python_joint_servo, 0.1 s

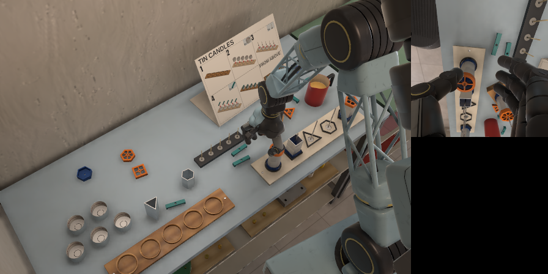R joints -1 28 -4 128 6 23 -20, 566 -24 164, 3 0 -100, 98 21 3, 61, tips 0 -42 176, 30 41 178, 0 41 178, -30 41 178. Torso joints 620. Base. Camera -69 531 1349, 52 -27 -81, -46 -89 0
arm.servo_j([-0.015, 0.483, -0.074, 2.236, 0.098, 0.395, -0.356])
arm.gripper.move(0.061)
arm.move_thumb(0.000, -0.042, 0.176)
arm.move_index(0.030, 0.041, 0.178)
arm.move_middle(0.000, 0.041, 0.178)
arm.move_ring(-0.030, 0.041, 0.178)
torso.move(0.620)
base.move(0.000, 0.000, 0.000)

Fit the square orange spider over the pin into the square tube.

arm.servo_j([-0.118, 0.521, -0.071, 2.173, 0.076, 0.423, -0.359])
arm.move_thumb(0.000, -0.043, 0.176)
arm.move_middle(0.000, 0.042, 0.178)
